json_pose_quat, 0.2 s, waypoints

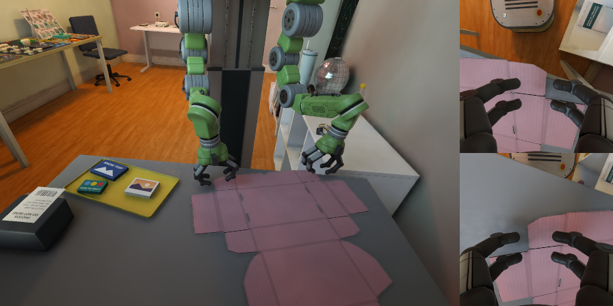R 419 -163 28, 0 18 -98, 1 98 18, 46, tips 18 -31 131, 18 31 130, -18 31 130, -18 -31 130. L 423 202 29, 0 -17 -98, 1 98 -17, 46, tips 18 31 130, 18 -31 130, -18 -31 130, -18 31 130. Base. Camera 987 -275 541, -80 21 -57, 21 98 6
{"right": {"position": [0.419, -0.163, 0.028], "rotation": [0.001, 0.005, 0.996, 0.088], "gripper": 0.046, "thumb": [0.018, -0.031, 0.131], "index": [0.018, 0.031, 0.130], "middle": [-0.018, 0.031, 0.130], "ring": [-0.018, -0.031, 0.130]}, "left": {"position": [0.423, 0.202, 0.029], "rotation": [0.001, -0.005, -0.996, 0.087], "gripper": 0.046, "thumb": [0.018, 0.031, 0.130], "index": [0.018, -0.031, 0.130], "middle": [-0.018, -0.031, 0.130], "ring": [-0.018, 0.031, 0.130]}, "base": [0.000, 0.000, 0.000]}

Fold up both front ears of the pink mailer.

{"right": {"position": [0.420, -0.162, 0.022], "ring": [-0.018, -0.031, 0.131]}, "left": {"position": [0.423, 0.202, 0.023]}}
